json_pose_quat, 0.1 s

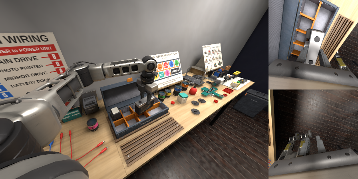R 331 -350 272, 0 0 -100, 0 -100 0, 22. L 483 196 167, -1 0 -100, -36 -93 0, 38. Base. Head 31 34. Camera 116 46 508, 70 43 -57, 52 -85 0
{"right": {"position": [0.331, -0.350, 0.272], "rotation": [0.001, 1.000, -0.002, 0.000], "gripper": 0.022}, "left": {"position": [0.483, 0.196, 0.167], "rotation": [0.001, 0.983, -0.182, -0.006], "gripper": 0.038}, "base": [0.000, 0.000, 0.000], "head": [0.548, 0.601]}

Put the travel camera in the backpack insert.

{"right": {"position": [0.330, -0.350, 0.272]}, "left": {"position": [0.522, 0.164, 0.160], "rotation": [-0.001, 0.975, -0.222, -0.001], "gripper": 0.028}, "head": [0.546, 0.601]}
